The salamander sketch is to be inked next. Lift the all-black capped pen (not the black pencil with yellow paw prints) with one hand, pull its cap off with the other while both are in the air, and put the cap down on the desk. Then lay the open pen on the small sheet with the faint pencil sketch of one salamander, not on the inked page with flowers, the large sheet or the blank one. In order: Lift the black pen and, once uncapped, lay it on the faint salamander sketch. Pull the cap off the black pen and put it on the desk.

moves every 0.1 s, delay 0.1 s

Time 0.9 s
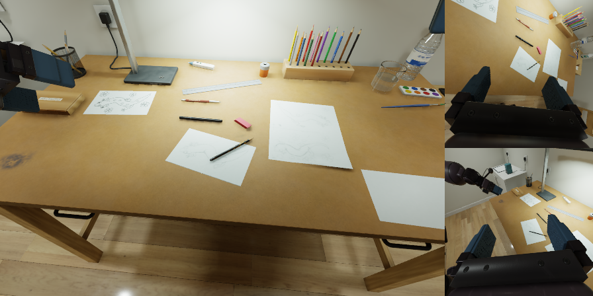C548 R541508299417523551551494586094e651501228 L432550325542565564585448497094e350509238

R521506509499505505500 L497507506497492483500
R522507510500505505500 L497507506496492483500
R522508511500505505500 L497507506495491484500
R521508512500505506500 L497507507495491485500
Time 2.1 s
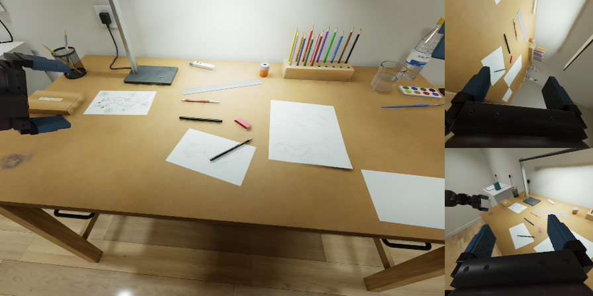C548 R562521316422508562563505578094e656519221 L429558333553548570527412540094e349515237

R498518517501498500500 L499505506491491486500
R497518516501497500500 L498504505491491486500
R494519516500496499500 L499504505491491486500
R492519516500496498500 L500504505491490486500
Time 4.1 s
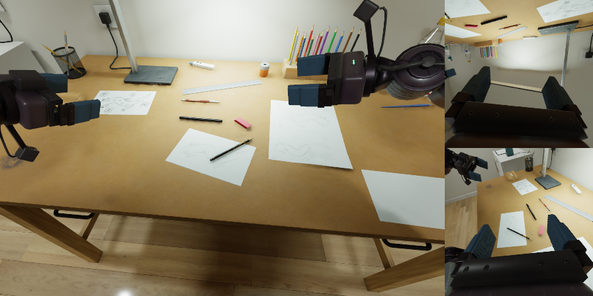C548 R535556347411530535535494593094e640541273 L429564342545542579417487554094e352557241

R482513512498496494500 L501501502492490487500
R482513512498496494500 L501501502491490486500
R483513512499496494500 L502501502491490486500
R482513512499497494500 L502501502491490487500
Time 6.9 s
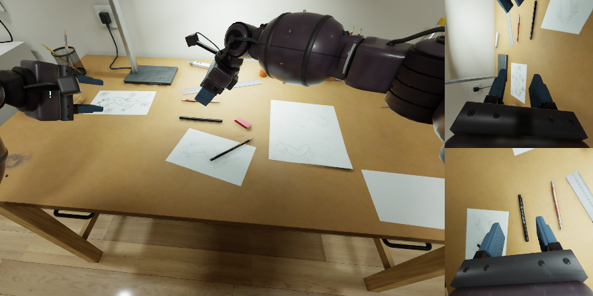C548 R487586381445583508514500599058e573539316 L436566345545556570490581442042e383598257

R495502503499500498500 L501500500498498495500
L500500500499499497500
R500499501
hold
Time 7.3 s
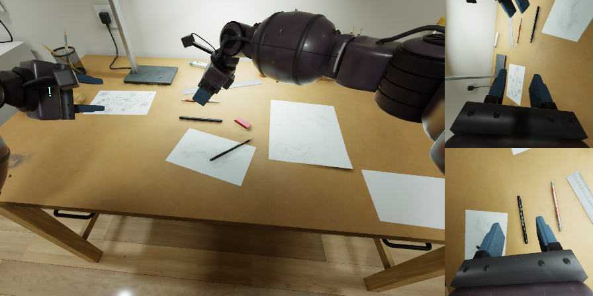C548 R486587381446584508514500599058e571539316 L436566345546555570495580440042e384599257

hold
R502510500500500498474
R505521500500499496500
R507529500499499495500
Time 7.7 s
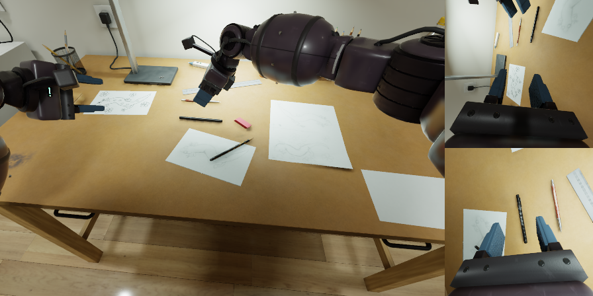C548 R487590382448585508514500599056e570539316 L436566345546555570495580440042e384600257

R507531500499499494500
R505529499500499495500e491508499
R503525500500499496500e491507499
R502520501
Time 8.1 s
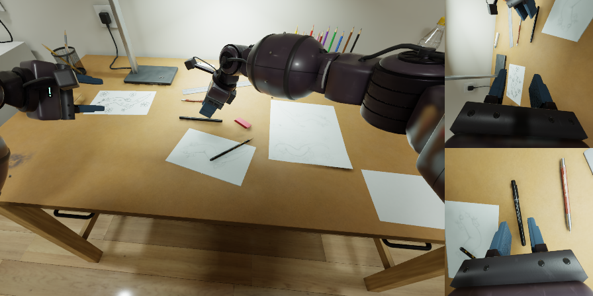C548 R489602382454589506513500599032e567544316 L436566345546555570495580440042e384600257

R501518500
R501512500
R500507499
hold
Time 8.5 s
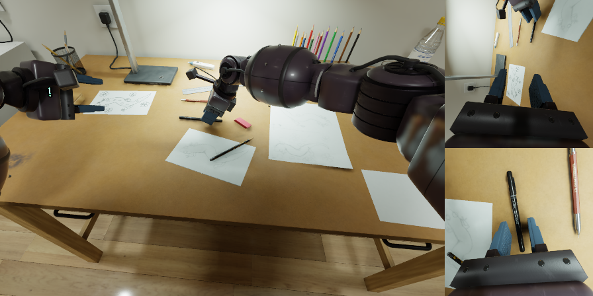C548 R490608382455589506512500599032e565547315 L436566345546555570495580440042e384600257

R500502500
hold
R500500500500500500468
hold
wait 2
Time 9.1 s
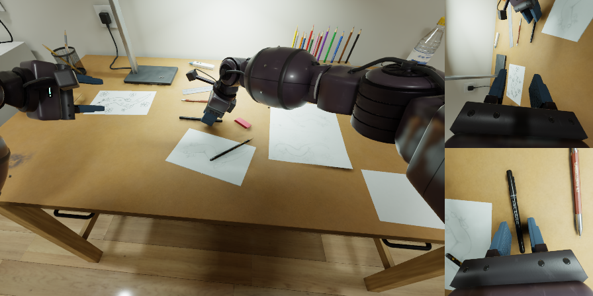C548 R490609382455589506512500599025e565548315 L436566345546555570495580440042e384600257

hold
hold
hold
hold
R499491500
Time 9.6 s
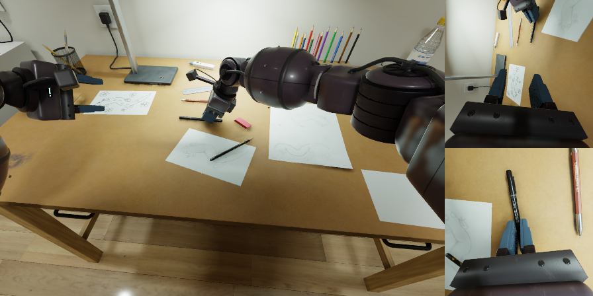C548 R490609382455589506512500599009e565548315 L436566345546555570495580440042e384600257

R498481499
R494470496498500500500
R489466492496499500500 L501501500
R480464487494498501500 L504508506
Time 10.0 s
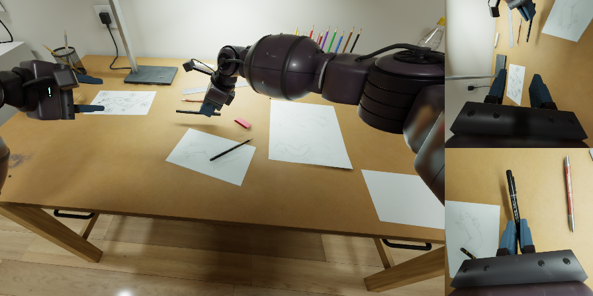C548 R488600380455589504512502599009e566543316 L436566345546555570495580440042e384600257

R474467482493498501500 L508514513
R469474480493498501500 L512520519
R470482480493498501500 L515523523
R473490482494498500500 L514522522
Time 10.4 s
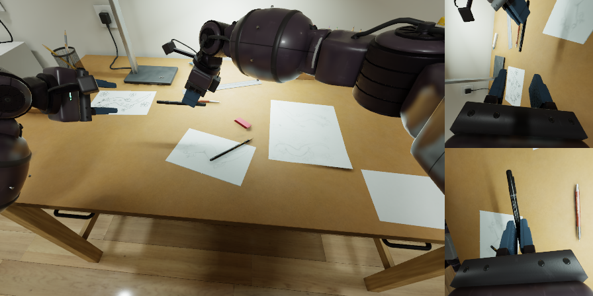C548 R476587373454589494509511599009e562537317 L440573351547555569495580440042e388601259

R477494485496499500500 L513517519
R481497488 L510512514
R487500491499500501500 L507508510
L503505506
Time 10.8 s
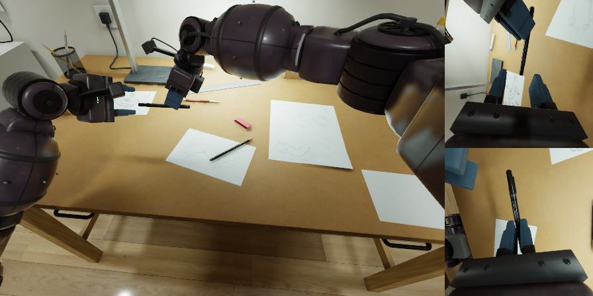C548 R467585366454588489508516598009e555536317 L445580359547555569495580440042e394604263

R498501499499500500500 L501502502
hold
hold
L503508503499499500488
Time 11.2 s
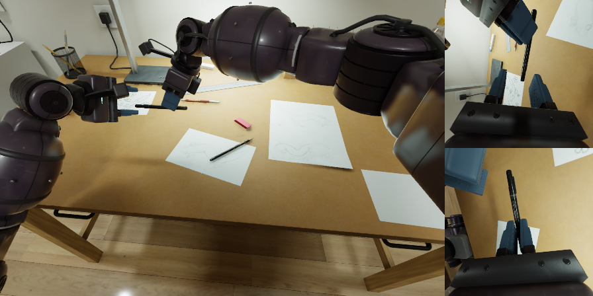C548 R466585366454588488508517598009e554536317 L445580360547555570495580440042e394604263

L507516507
L509517509500499499500
L508513509
L506509508
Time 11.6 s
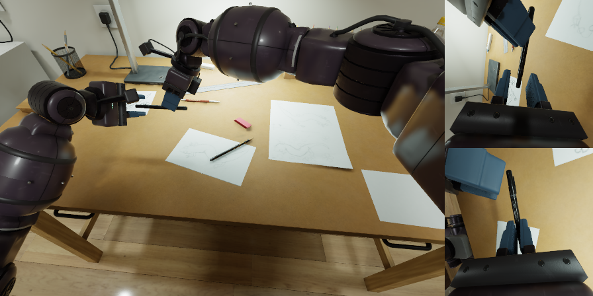C548 R466585366454588488508517598009e554536317 L449586363546555570497580440030e398606263

L504506506
hold
hold
L500499500500500500469
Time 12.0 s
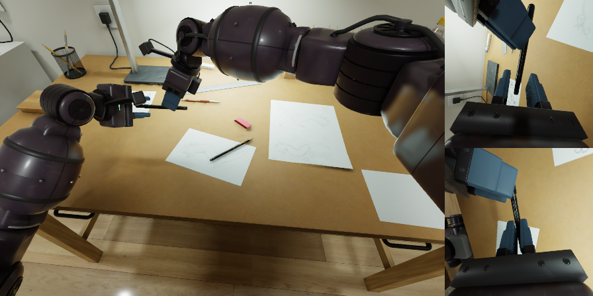C548 R466585366454588488508517598009e554536317 L450588364546555570497580440030e399607264

hold
hold
hold
L500500500
hold
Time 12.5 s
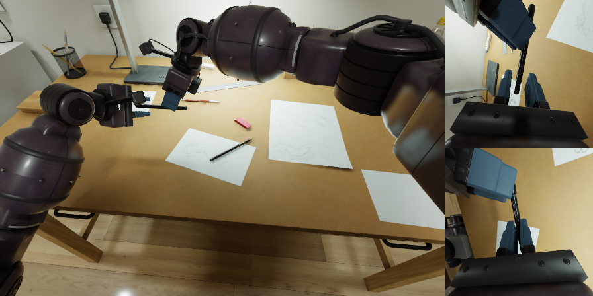C548 R466585366454588488508517598009e554536317 L450588365546555570497580440012e399607264

hold
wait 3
R501500500 L499500500
R503500500 L496500500
R506500500 L492500501
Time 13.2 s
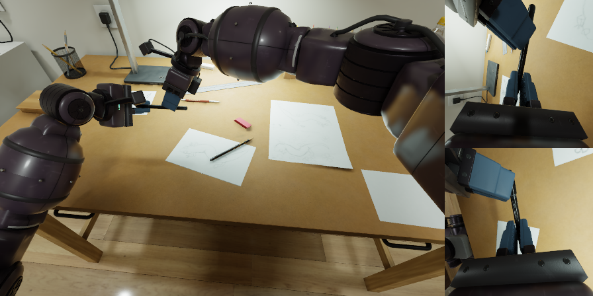C548 R466585366454588488508517598009e554536317 L450588364546555570497580440008e399607264

R510500500 L488501501
R511500499 L486500501
R512500498 L484500501
R511500499 L486500501
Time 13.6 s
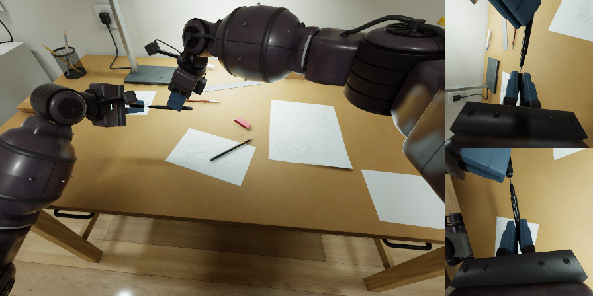C548 R470585366454588488508517598009e558536317 L444588365546555570497580440008e397606263

R508500499 L491501501
L495500501
hold
hold
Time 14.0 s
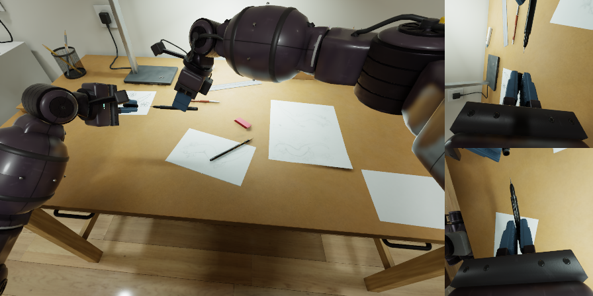C548 R473585365454588488508517598009e562536317 L441588365546555570497580440008e394605262

L500500500
R501500500 L499500500
R505500499501499500500 L497502502497498499500
R509500497 L494503505494495498500
R511501497502499500500 L492505506490492497500
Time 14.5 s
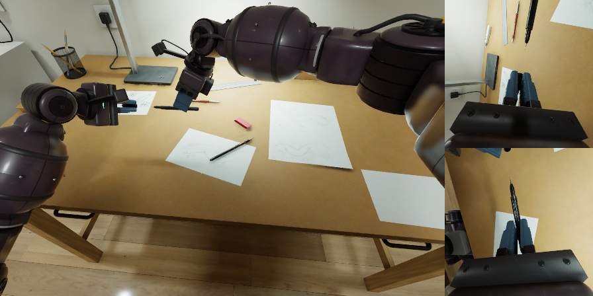C548 R475585365454588489507516598009e564536317 L439589366545557569500577436008e395605263

R511501497502498500500 L491507506488491497500
R512502496502498500500 L491508506486490496500e502495511
R514502495502498500500 L492508505485489496500e503495512
R514503494503497500500 L493509504485488496500e505497511
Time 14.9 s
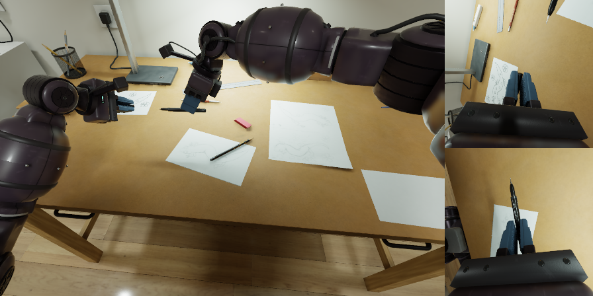C548 R480586363454588491504513599009e571535316 L436592369538568563515563423008e396603268

R514504494504497500500 L494510503485488496500e506498511
R515505494504497500500 L495510502485488495500
R515504494504497500500 L496509502486488495500
R513504495503497500500 L496510501486489496500
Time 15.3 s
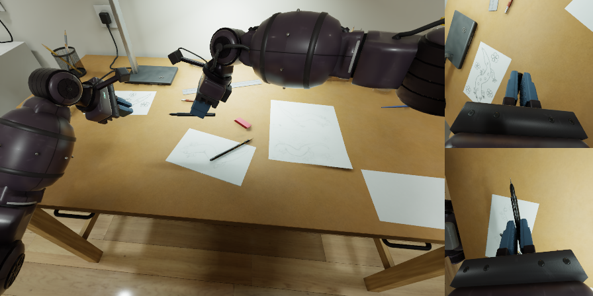C548 R486588361454589494501507600009e577535316 L433596369534577554531546417008e398602271

R510505495502498500500e512497498 L497511501485489496500
R509506495502498500500 L497511501485488496500
R509505495503498500500 L498511500485488496500
R508505495 L498511499486489496500
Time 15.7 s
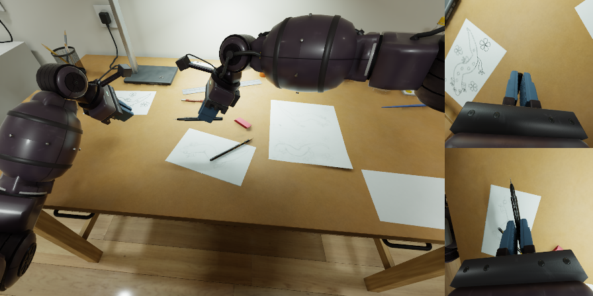C548 R490590359455589496497503600009e582534315 L432600370530585542548525416008e401602275

R506505496502499500500 L499511499487490496500
R505505497 L499511500488491496500
R504504497501499500500 L499511500490492497500
R504503497 L499512500493495498500
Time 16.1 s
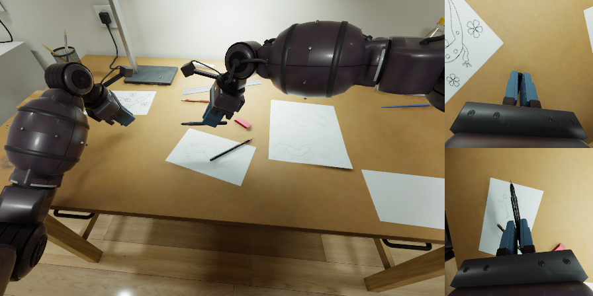C548 R493592357455589497496501600009e586535314 L432605369531590530561506421008e405601279

R503503498501499500500 L500513500496497499500
R502502499 L500512500498498499500
L500510500
L499505500
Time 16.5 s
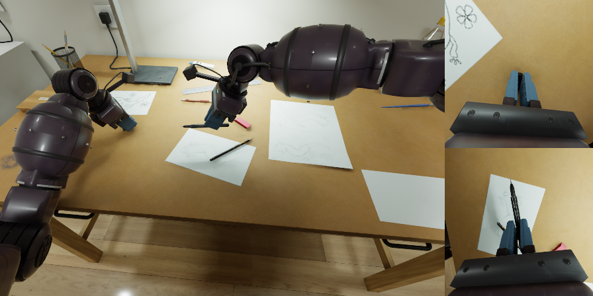C548 R494593356455589498495500600009e587536313 L431610369531591526564500424008e407602279

L500502500500500500524
hold
hold
hold
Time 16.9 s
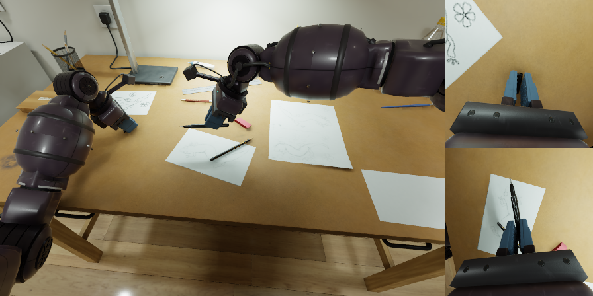C548 R494593356455589498495500600009e587536313 L431611369531591526564500424018e407603279

hold
hold
hold
hold
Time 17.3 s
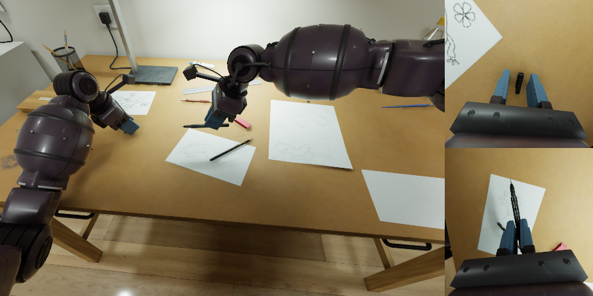C548 R494593356455589498495500600009e587536313 L432611369531591526564500424032e407603279

R501510499 L499490499
R501519499 L499479498
R501525499500501500500 L498469496
R501525500 L496463492500500500540e491490508
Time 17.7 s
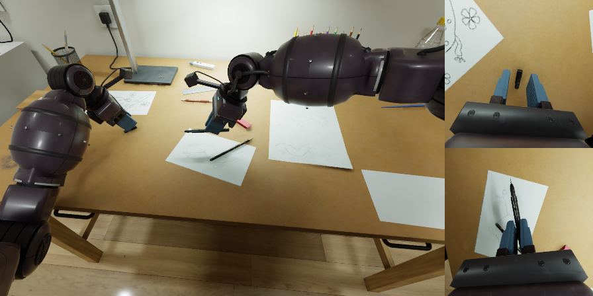C548 R494598356455589498495500600009e587538313 L431605369531591526564500424032e406602280

R500522499 L492461487500500500540e488490505
R500518499 L489464483500500500540e481488501
R500512500 L489470482500500500540e472485496
R500508500 L489477482499500500540e466482493
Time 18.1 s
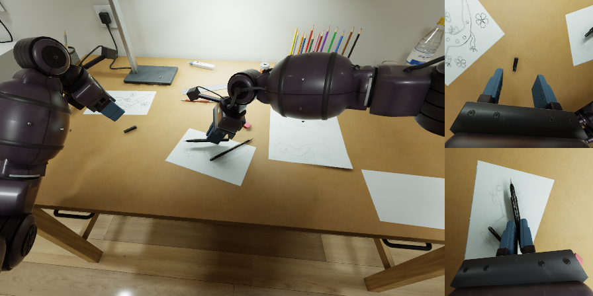C548 R494608356455589498495500600009e586544312 L427588362531591527565501424068e398596281

R500504500 L491483484e468483491
R500502500500500500513 L493488487e474486491
L496494492500501500500e485492494
R500500500
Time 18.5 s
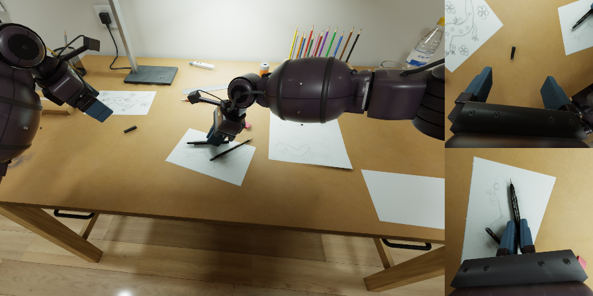C548 R495609356455589498495500600010e586545312 L424583357531591526565500424093e388591278

hold
hold
hold
R501490500
